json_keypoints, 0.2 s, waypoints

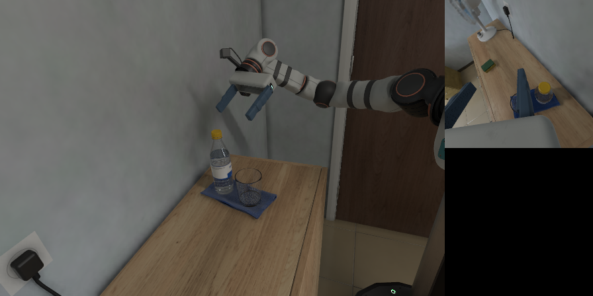R 516 -372 309, 80 34 -50, 40 -92 0, 96. Camera 720 280 556, -24 -84 -48, -93 34 -12
{"arm": {"points": [420.0, -413.7, 368.4, 492.6, -319.2, 308.8, 538.5, -425.7, 308.6]}}

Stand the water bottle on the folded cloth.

{"arm": {"points": [416.3, -402.0, 375.1, 488.0, -306.8, 315.6, 534.8, -412.9, 315.2]}}
